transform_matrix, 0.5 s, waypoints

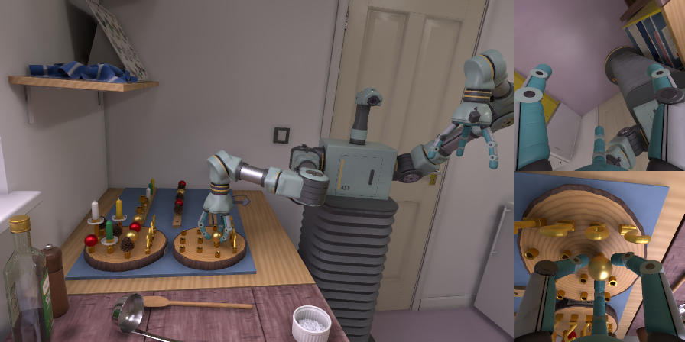R 354 -513 82, 0 -1 -100, 97 -26 0, 38, tips 0 -27 146, 24 14 146, -23 13 146. L 421 166 417, 0 0 -100, 0 -100 0, 142, tips 0 82 147, 71 -41 147, -71 -41 147. Base. Camera 1285 -412 568, -96 1 -27, -1 100 8
right matrix: 0.259 0.966 0.001 0.354 0.966 -0.259 -0.007 -0.513 -0.007 0.003 -1.000 0.082; gripper: 0.038; thumb: 0.000 -0.027 0.146; index: 0.024 0.014 0.146; middle: -0.023 0.013 0.146
left matrix: 1.000 0.001 -0.002 0.421 0.001 -1.000 0.000 0.166 -0.002 0.000 -1.000 0.417; gripper: 0.142; thumb: 0.000 0.082 0.147; index: 0.071 -0.041 0.147; middle: -0.071 -0.041 0.147
base: 0.000 0.000 0.000

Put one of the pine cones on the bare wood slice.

right matrix: 0.257 0.966 0.003 0.354 0.966 -0.257 -0.002 -0.513 -0.001 0.003 -1.000 0.112; gripper: 0.049; thumb: 0.000 -0.033 0.146; index: 0.028 0.016 0.146; middle: -0.028 0.016 0.146
left matrix: 1.000 0.001 -0.002 0.421 0.001 -1.000 0.000 0.166 -0.002 0.000 -1.000 0.418
base: 0.000 0.000 0.001
